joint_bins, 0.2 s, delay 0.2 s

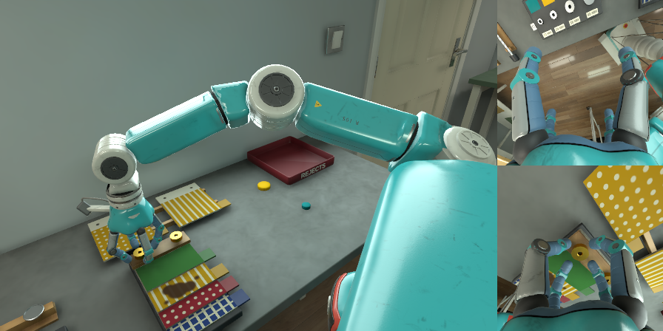R joints 117 15 -118 53 138 -71 156, 554 -12 55, 1 0 -100, -35 -94 -1, 40, tips 0 -27 123, 26 0 123, 0 26 123, -27 0 123. L joints 119 78 -78 85 -62 116 -52, 429 358 320, 0 0 -100, 0 -100 0, 126, tips 0 73 123, 73 0 123, 0 -73 123, -73 0 123. Torso joints 359. Base. Camera 118 292 519, 43 -75 -50, -88 -48 -4

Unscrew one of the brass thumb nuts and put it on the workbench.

128 128 128 128 128 128 128 80 128 128 128 128 128 128 128 128 128 128 128 128 128 128 128 128 128 128 128 255 128 128 128 128 128 128 128 128 128 128 128 128 128 128 128 128
